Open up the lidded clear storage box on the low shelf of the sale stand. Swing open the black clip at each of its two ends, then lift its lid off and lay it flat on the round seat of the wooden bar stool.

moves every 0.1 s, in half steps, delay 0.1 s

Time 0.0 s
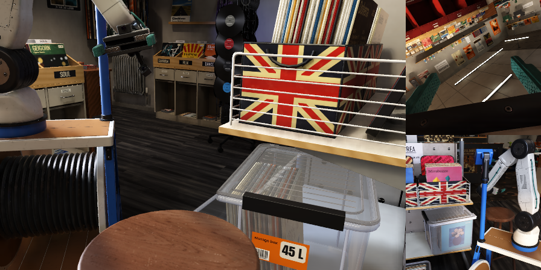C516 R455505440508507401597478507110

hold
R505510497507504497500
R512524492516508491500
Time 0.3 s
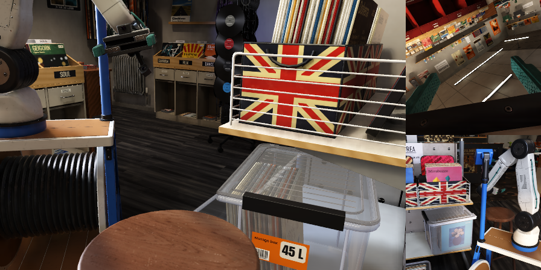C516 R455506440508508401597478506110

R523540489526514485500
R530554484535520481500
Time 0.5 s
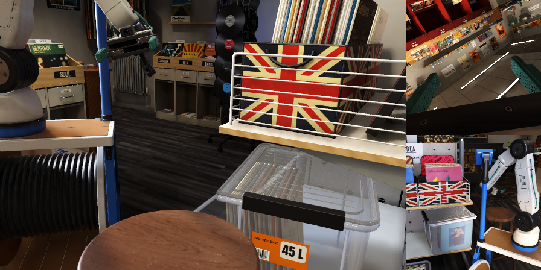C516 R457509439504515401596473500110

R533562483538522478500
R535562483538522476500
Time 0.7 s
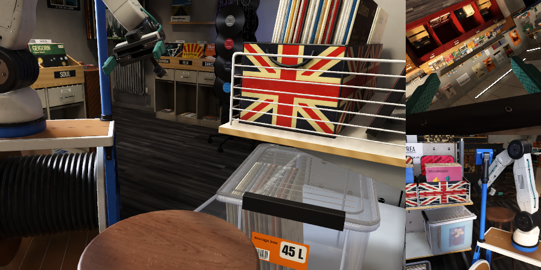C516 R461516437498529404594467488110

R537562484539524474500
R536560486539526472500
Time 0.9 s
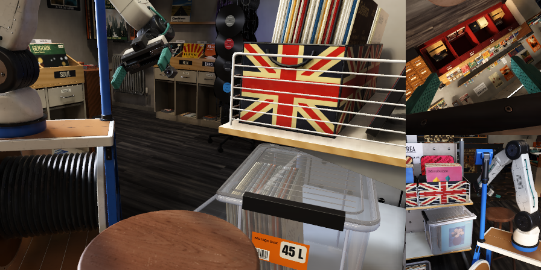C516 R465523435493543410588461474110

R536560486538526470500
R536560486536526469500
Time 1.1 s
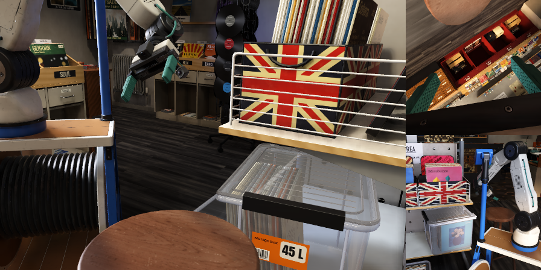C516 R469529434490556418580456459110

R538560486536526469500
R540558489534528469500
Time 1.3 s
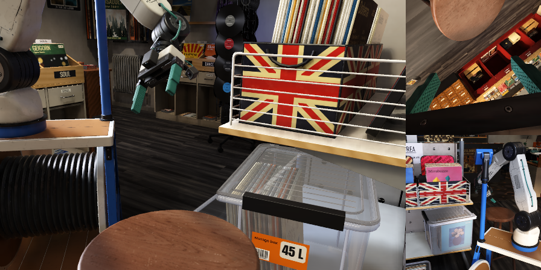C516 R473536432489568428570453445110

R540556489532528468500
R542556487530528468500
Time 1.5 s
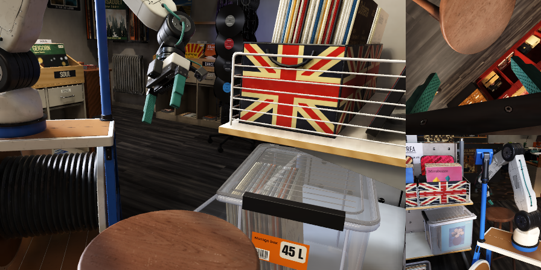C516 R478543431490578438557454432110

R544558487530530468500
R546558488528530467500
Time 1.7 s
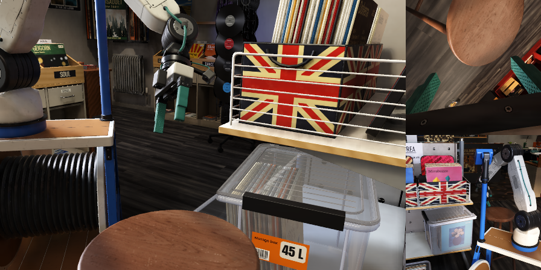C516 R483549429494586449543456421110

R548556488528532467500
R552556489526532467500
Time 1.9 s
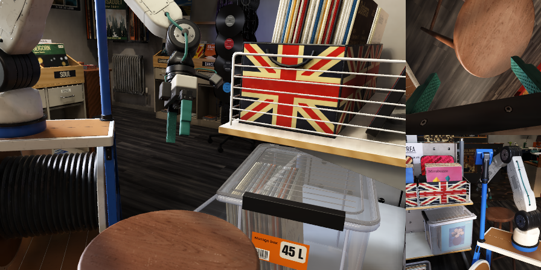C516 R488556428499591458527460412110

R558556489524532467500
R561556492525534465500
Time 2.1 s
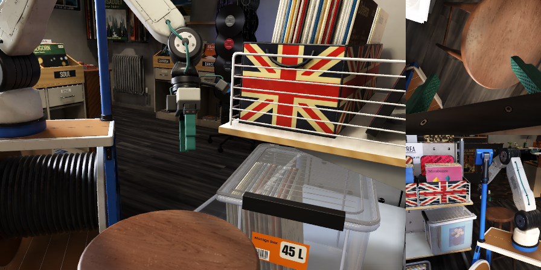C516 R494562427506594467511467406110

R563558492525534465500
R567556493522534466500
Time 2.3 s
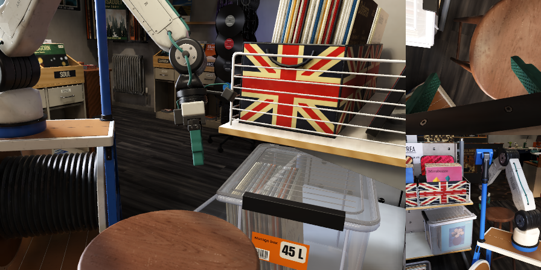C516 R501568425515596475494475403110

R569554495520534468500
R566550499517532469500
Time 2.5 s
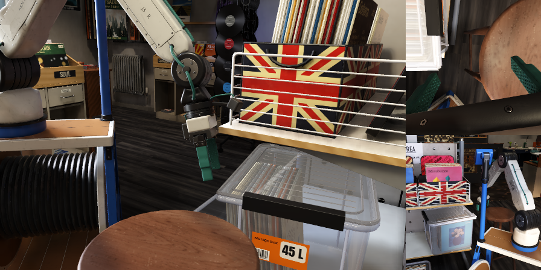C516 R509575425524595480478485404110

R555540500514526474500
R540528503508516481500
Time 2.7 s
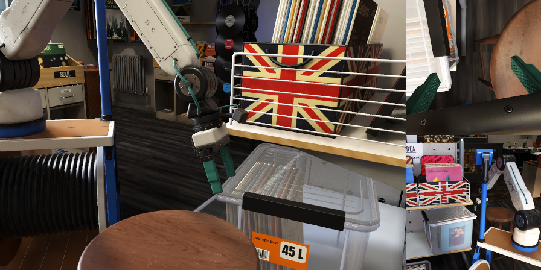C516 R516580424532593483465494406110

R524516503504508491500
hold
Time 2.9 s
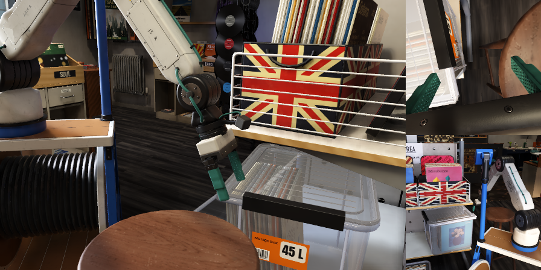C516 R520583424536592483460499408110

R500500502500500498500
hold
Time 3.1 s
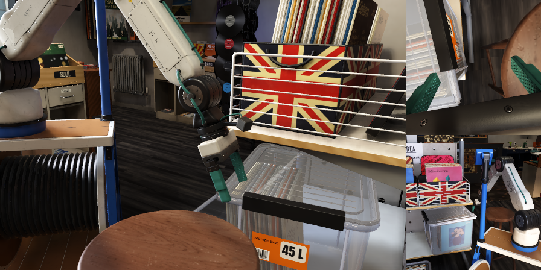C516 R520583424537591483460499408110

R500500500500500500500
hold
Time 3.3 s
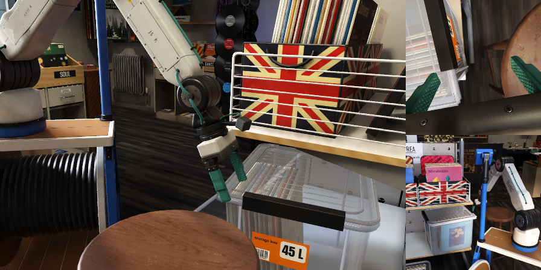C516 R520583424537591483460500408110

hold
R514506501
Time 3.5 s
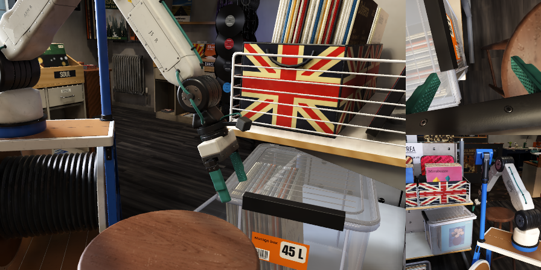C516 R520583424537591483460500408110

R537516498
R550522497
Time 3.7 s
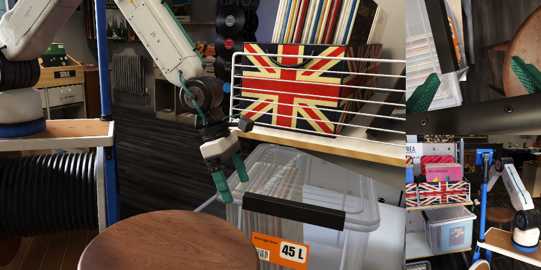C516 R523584424537591483460500408110

R552524498500498500500
R540522497
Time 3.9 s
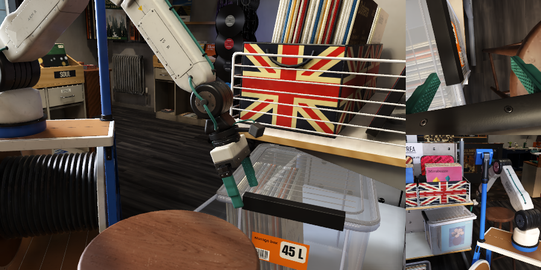C516 R529587424537591483460500408110

R518518494
R505510495
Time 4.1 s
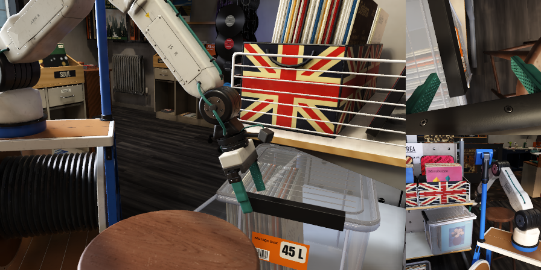C516 R532589423537592484460500408110

hold
R500500500
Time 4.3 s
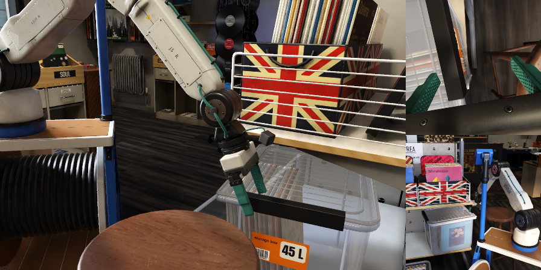C516 R533590423537591484460500408110

R498500500500500500460
R498500500500500500460
R500500500500500500460
hold
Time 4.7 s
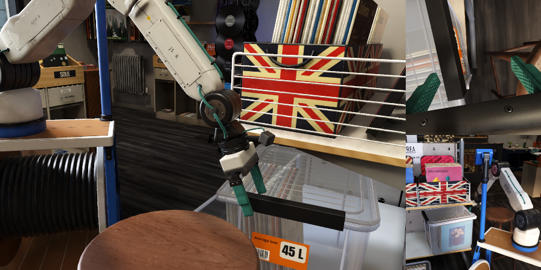C516 R533590423537591484460500408110

R497502495500502500460
R499502496498500500468
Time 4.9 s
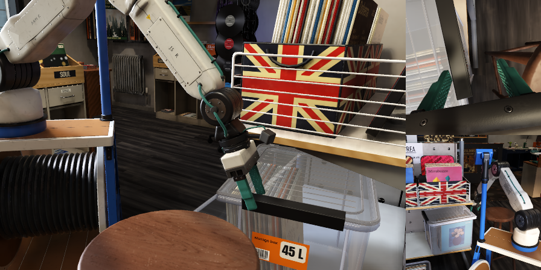C516 R533590423537591485461500408070

R500500498498500500500
hold
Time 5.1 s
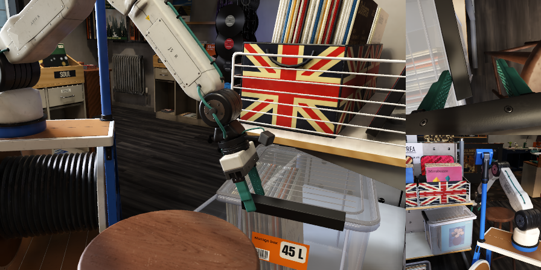C516 R533590423538591484461500408070

hold
hold
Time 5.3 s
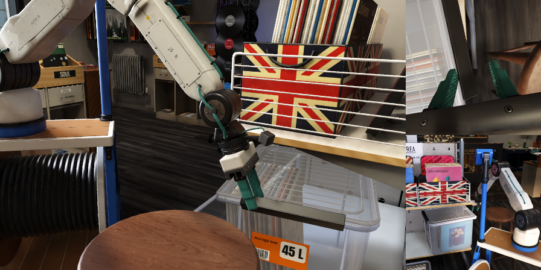C516 R533590423538591484460500408038

R498502498
R492510482
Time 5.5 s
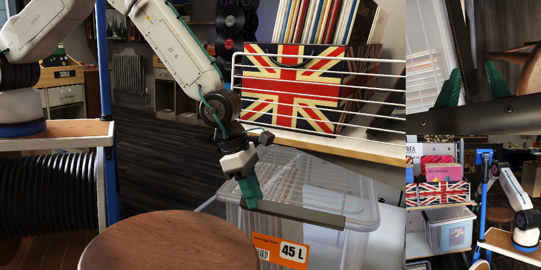C516 R533590423538591484460500408038

R486522470498500502500
R488532473
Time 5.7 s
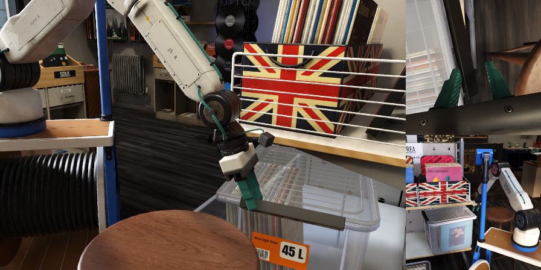C516 R532591421538591484460500408038

R491536484
R497538495500502500500
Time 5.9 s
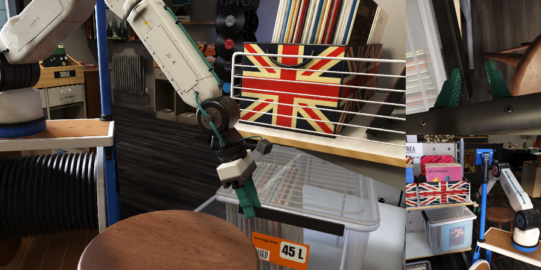C516 R531595418537591483460499408038

R501536504
R504530511500500500500
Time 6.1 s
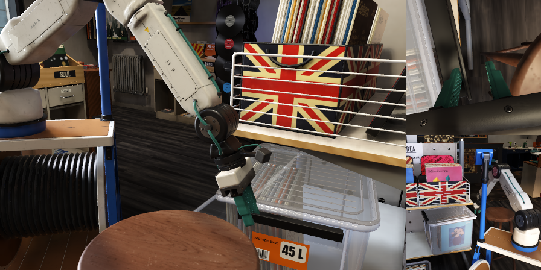C516 R530599417537591483460499408038

R504524511
R503514507
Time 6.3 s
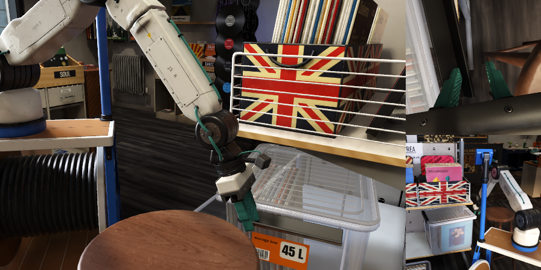C516 R531602418537591483460499408038

hold
hold
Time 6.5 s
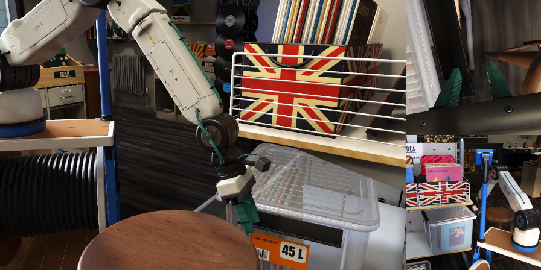C516 R531604419537591483460499408038

R490478500
R479454503
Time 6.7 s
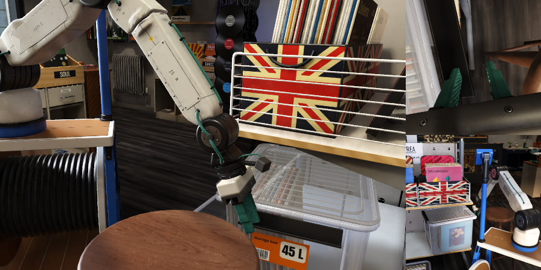C516 R531604419537591483460499408038

R466432513500500500500
R451430526502502500500
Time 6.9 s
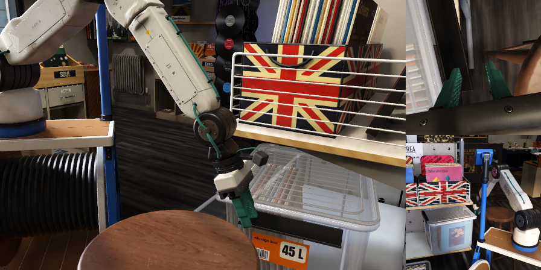C516 R529599420537591483460499408038

R434448544506504499500
R423478560508504500500
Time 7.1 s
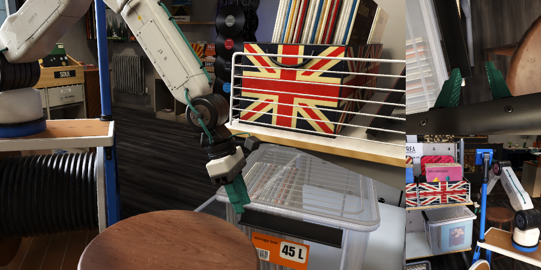C516 R524591422537591483459500409038

R420498572508504500500
R428508580508504500503
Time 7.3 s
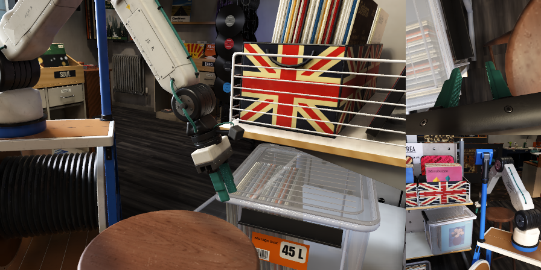C516 R515588429537592485458503409038

R448514591506500499500
R471514600502496498504
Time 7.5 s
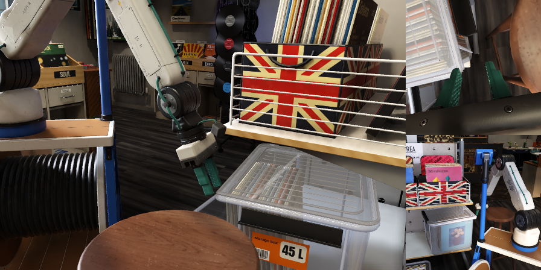C516 R507589438537592488456506410038

R499512602499494496500
R523506604497492493500
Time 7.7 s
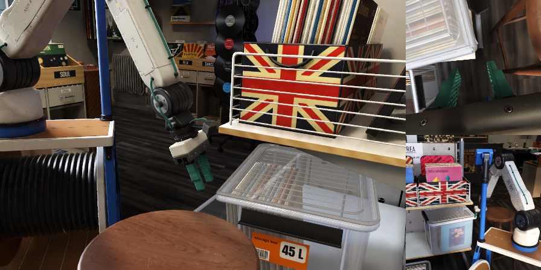C516 R503591449538592489458507410042

R543500600498490491500
R556494595496490489504
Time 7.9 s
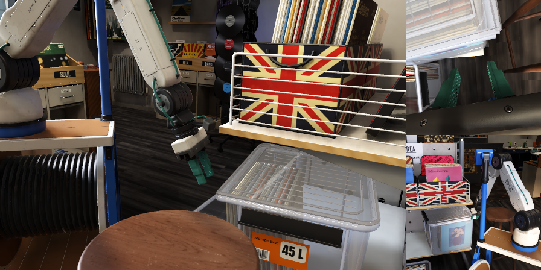C516 R506592461541590489461507408042

R565492593495492487500
R567492591495494487500
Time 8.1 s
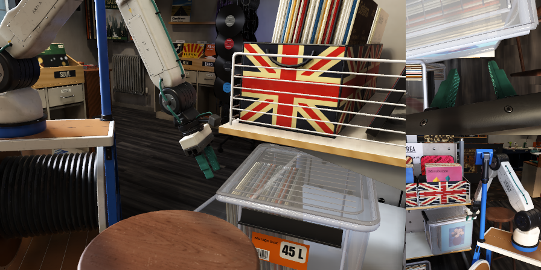C516 R511591471546588490465508407046

R568490589495494487500
R570488588495494485504
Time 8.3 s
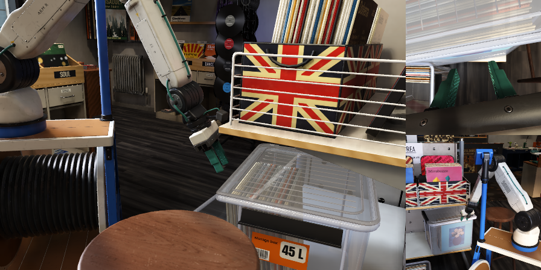C516 R519591481550586489467507406046

R568486589495494485500
R566486589495494485503
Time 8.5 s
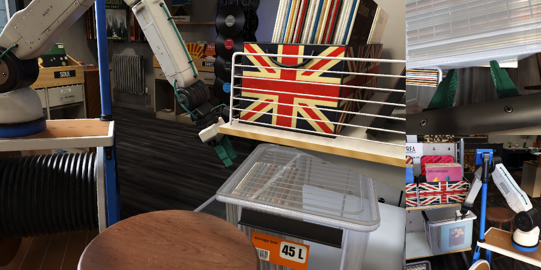C516 R526589491555582488470507405050

R566484589495496485500
R564484589495498485503
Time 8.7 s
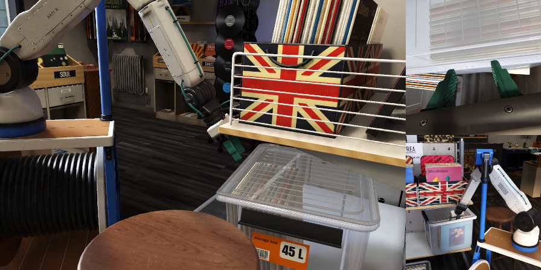C516 R534588501560579488472507404053

R561484592497498485500
R559486592497498485503
